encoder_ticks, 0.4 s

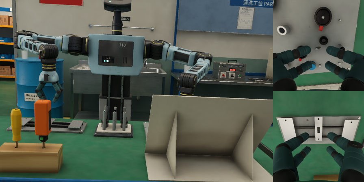R joints 109 76 -114 124 90 -82 -43, 389 -293 126, 0 0 -100, 0 100 0, 39, tips 18 -28 131, 19 27 131, -19 27 131, -19 -27 131. L joints 69 66 -84 98 -100 78 113, 465 337 34, -1 -1 -100, 17 99 -1, 27, tips 19 22 109, 19 -22 109, -19 -22 109, -19 21 109. Torso joints 741. Base. Camera 1563 62 415, -98 4 -19, 4 100 5
3284,2912,749,3461,3076,1112,1564,39,18,-28,131,19,27,131,-19,27,131,-19,-27,131,2830,2799,1096,3164,911,2938,3334,27,19,22,109,19,-22,109,-19,-22,109,-19,21,109,741,0,0,2048

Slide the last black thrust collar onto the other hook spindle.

3284,2911,749,3461,3075,1112,1564,39,19,-28,131,19,28,131,-19,28,131,-19,-27,131,2811,2805,1094,3139,902,2911,3375,27,19,22,109,19,-22,109,-19,-21,109,-19,22,109,741,0,0,2048
